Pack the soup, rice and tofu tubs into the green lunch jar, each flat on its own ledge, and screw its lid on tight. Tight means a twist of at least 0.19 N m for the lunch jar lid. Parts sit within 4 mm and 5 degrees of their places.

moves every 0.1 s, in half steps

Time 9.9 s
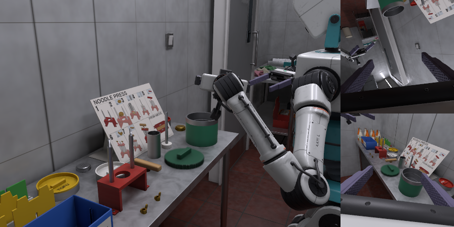C517 R602570593412523460458498591128e695612586 L539547503507514599402484510128e574592404

hold
R500494500 L500494500
R500482500e500482500 L500480500e500482500
R500464500e500464500 L500464500e500464500
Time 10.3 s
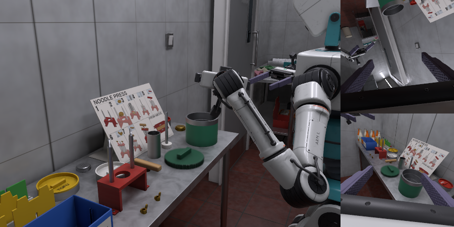C517 R602566593412523460458498591128e695610587 L539543503507514599402484510128e574590404

R500454500e500456503 L500454500e499456499
R500452500e499456507 L500452500e496454499
R500456500e499458504 L500456500e497458500
R500464500e501462496 L500464500e504464501
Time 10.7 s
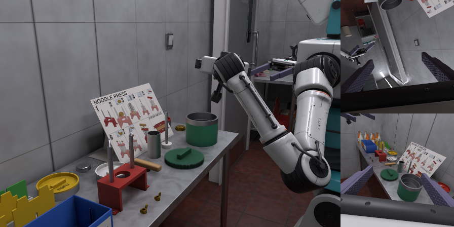C517 R602556593412524460458498591128e695600588 L539533503507514599402484510128e573580404

R500480500e502472489 L500480500e510474504
R500494500
L500500500
hold
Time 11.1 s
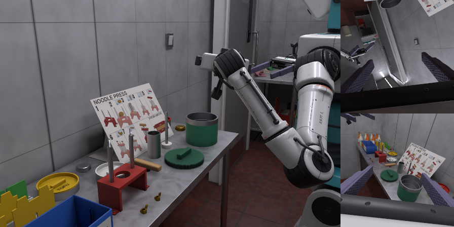C517 R602555593412524460458498591128e695597586 L539532503507514599402484510128e575577404

hold
hold
B503500501
B512500503
B525500506
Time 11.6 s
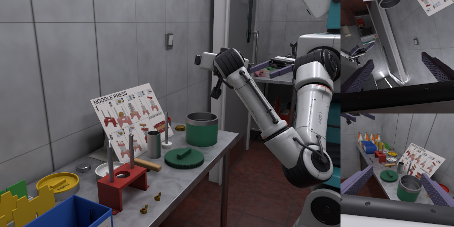C517 R601554594412523459458498591128e693597588 L538531504507514599402484509128e573577405

B538500509
B549501511
B556501513
B560501514
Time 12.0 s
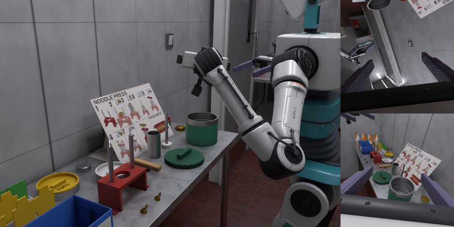C517 R582555606413523456455498589128e675597602 L522531514504514599401484506128e561577416

B561500514
B559500514
B554501513
B547501511
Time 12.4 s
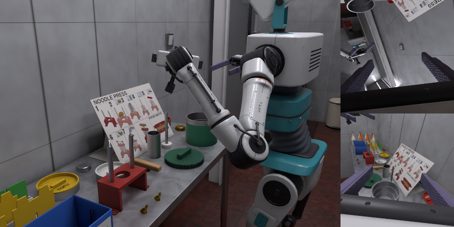C517 R557555620415524453451498587128e650597620 L501532526500514599401484502128e545577429

B537500508
B525500506
B511500503
hold
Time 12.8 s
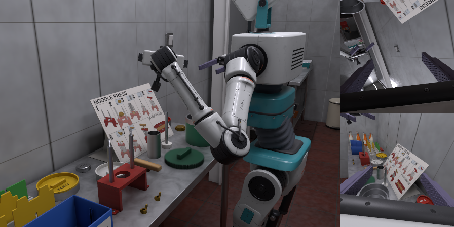C517 R545555626416524451449498586128e639597628 L491532531498514599401485500128e537577435

hold
hold
hold
hold
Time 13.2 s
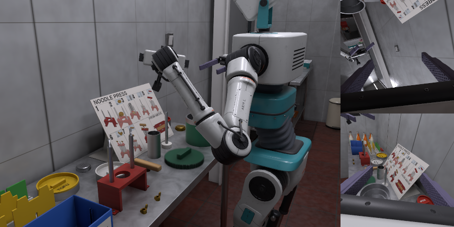C517 R546555626416524451449498586128e640597628 L492532530498514599401484500128e537577435

hold
R489510506503506497500
R472522513504512493460
R453536522506518487460
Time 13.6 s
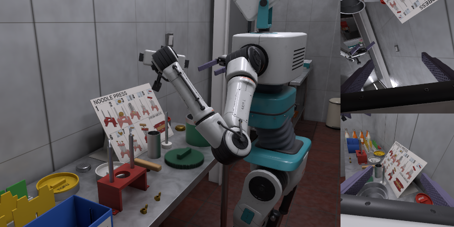C517 R543557627415527455453498588128e639597628 L492532530498514599401484500128e537577435

R438546530508526483460
R431552535507530480460
R431554538507530477460e465498515
R431556538507532477460
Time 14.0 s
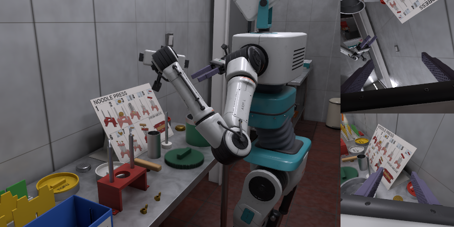C517 R529568634413542474471499596063e634596632 L492532530498514599401484500128e537577435

R430556536506532478469
R433554536503532479500
R433556536502532477500
R433556536500532476500e425494497
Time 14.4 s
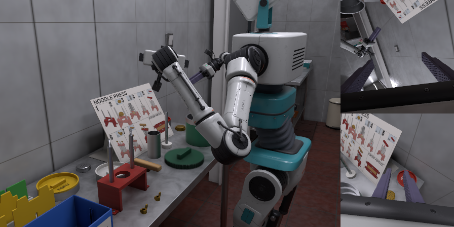C517 R514581642418557496494499600032e622594634 L492532530498514599401484500128e537577435

R434554535499532477500e419492492
R435556533499532477500e422490492
R437558532497530476500e428478503
R438560530496530478500e440462522
